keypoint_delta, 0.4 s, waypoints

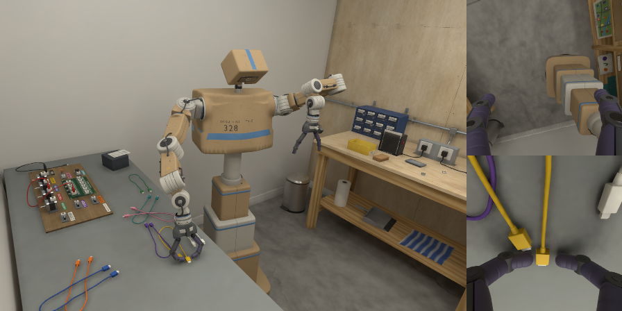R -120 811 903, 17 94 -30, 87 0 49, 25, tips 0 -21 130, 0 21 130. L 400 521 1391, 0 100 0, -92 0 -38, 126, tips 0 75 146, 0 -74 147. Base. Camera 814, 2 38 92, 100 -6 0

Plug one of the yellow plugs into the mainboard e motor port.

R500503500506499504494500497t500506500i500495500 L500500500 B500500500
